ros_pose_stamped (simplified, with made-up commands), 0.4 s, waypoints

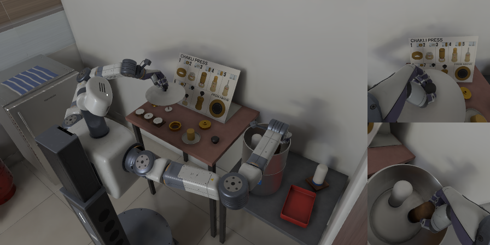R 541 -563 278, -1 0 -100, 100 7 -1, 26, tips 16 19 124, 15 75 125, 6 45 63, -10 42 56, -22 42 51. L 517 48 432, 14 -53 -84, -97 -26 0, 25, tips 16 -26 124, 20 -66 125, 3 -65 125, -12 -60 121, -28 -62 110. Base. Camera -380 -789 1210, 59 48 -65, 57 -82 -8
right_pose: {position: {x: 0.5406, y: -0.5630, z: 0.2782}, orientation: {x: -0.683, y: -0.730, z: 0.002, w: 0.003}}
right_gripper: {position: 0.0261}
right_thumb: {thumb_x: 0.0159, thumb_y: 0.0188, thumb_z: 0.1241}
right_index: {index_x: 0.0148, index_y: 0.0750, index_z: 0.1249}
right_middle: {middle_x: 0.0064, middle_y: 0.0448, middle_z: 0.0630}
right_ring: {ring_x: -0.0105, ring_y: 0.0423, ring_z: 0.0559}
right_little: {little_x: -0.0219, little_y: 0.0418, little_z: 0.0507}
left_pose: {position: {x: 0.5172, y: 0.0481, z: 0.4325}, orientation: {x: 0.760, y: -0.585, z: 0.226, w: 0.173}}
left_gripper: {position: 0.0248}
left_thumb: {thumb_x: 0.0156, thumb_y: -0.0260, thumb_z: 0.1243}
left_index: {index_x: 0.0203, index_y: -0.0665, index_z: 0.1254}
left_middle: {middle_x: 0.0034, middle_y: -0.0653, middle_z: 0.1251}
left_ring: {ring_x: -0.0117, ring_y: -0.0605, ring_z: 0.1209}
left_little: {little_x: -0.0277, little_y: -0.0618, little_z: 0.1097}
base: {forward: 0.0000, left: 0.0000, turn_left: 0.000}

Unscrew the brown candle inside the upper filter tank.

right_pose: {position: {x: 0.5414, y: -0.5625, z: 0.2784}, orientation: {x: -0.351, y: -0.936, z: 0.002, w: 0.000}}
right_gripper: {position: 0.0107}
right_thumb: {thumb_x: 0.0185, thumb_y: 0.0497, thumb_z: 0.1148}
right_index: {index_x: 0.0196, index_y: 0.0439, index_z: 0.1151}
right_middle: {middle_x: 0.0064, middle_y: 0.0448, middle_z: 0.0629}
right_ring: {ring_x: -0.0105, ring_y: 0.0422, ring_z: 0.0562}
right_little: {little_x: -0.0215, little_y: 0.0418, little_z: 0.0505}
left_pose: {position: {x: 0.5173, y: 0.0483, z: 0.4330}, orientation: {x: 0.760, y: -0.585, z: 0.226, w: 0.173}}
left_gripper: {position: 0.0101}
left_thumb: {thumb_x: 0.0190, thumb_y: -0.0522, thumb_z: 0.1153}
left_index: {index_x: 0.0205, index_y: -0.0501, index_z: 0.1205}
left_middle: {middle_x: 0.0043, middle_y: -0.0552, middle_z: 0.1209}
left_ring: {ring_x: -0.0117, ring_y: -0.0607, ring_z: 0.1209}
base: {forward: 0.0000, left: 0.0001, turn_left: 0.000}
